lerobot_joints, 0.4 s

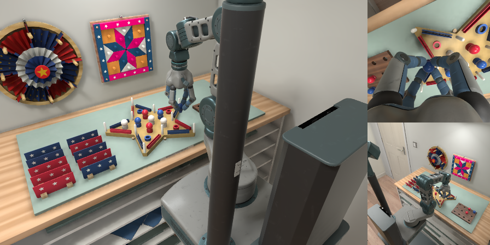R joints 31 -29 -13 130 1 62 -26, 451 -97 118, 1 -1 -100, 92 39 0, 21, tips 0 -20 156, 20 0 157, 0 20 157, -20 0 156. Torso joints 555. Base. Camera -294 425 630, 68 -49 -55, -59 -81 -1
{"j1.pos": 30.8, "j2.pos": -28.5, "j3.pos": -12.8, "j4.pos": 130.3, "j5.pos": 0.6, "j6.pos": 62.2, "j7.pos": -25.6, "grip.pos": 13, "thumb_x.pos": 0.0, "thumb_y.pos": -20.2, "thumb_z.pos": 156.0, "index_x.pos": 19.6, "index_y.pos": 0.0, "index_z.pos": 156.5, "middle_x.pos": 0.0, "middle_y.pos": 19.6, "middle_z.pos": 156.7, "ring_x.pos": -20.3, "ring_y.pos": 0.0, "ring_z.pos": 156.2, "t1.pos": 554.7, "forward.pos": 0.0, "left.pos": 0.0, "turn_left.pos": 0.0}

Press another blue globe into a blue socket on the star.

{"j1.pos": 15.6, "j2.pos": -29.1, "j3.pos": -16.9, "j4.pos": 134.2, "j5.pos": 0.5, "j6.pos": 62.7, "j7.pos": -0.4, "grip.pos": 4, "thumb_x.pos": 0.0, "thumb_y.pos": -1.3, "thumb_z.pos": 146.1, "index_x.pos": -9.2, "index_y.pos": 0.0, "index_z.pos": 138.6, "middle_x.pos": 0.0, "middle_y.pos": -10.2, "middle_z.pos": 137.9, "ring_x.pos": 8.7, "ring_y.pos": 0.0, "ring_z.pos": 138.2, "t1.pos": 554.7, "forward.pos": -0.1, "left.pos": 0.0, "turn_left.pos": 0.0}
